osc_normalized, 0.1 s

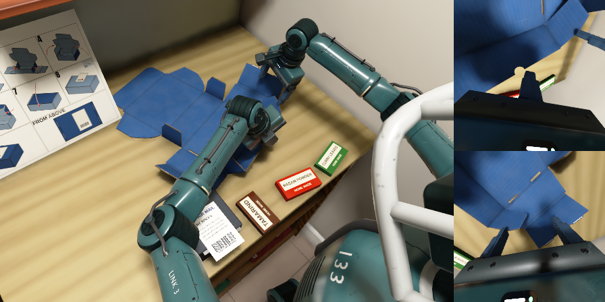R 627 -286 96, 18 2 -98, 98 3 19, 92. L 480 -190 72, 2 -59 -81, 2 -81 59, 0. Base. Camera 113 270 758, 45 -39 -80, -50 -85 13

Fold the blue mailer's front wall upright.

[0.037, 0.004, -0.079, -0.002, 0.022, -0.002, -0.67, 0.000, 0.000, 0.000, 0.000, 0.000, 0.000, 0.97, 0.000, 0.000, 0.000]
